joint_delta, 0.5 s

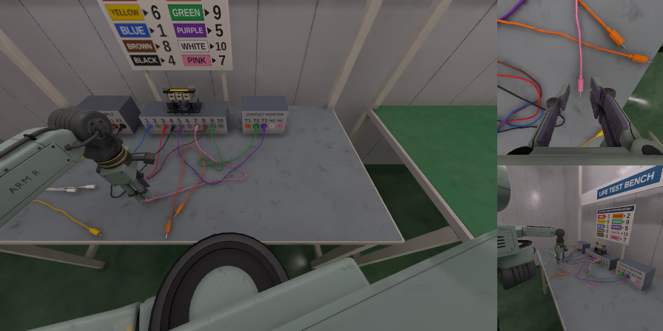R joints -93 107 85 120 -107 -86 -117, 578 207 67, 0 0 -100, -100 1 0, 36. Torso joints 601. Base. Head -18 52. Camera 228 -23 523, 59 -19 -79, -31 -95 0

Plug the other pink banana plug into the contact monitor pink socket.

R502475531514536520500491 B500500500
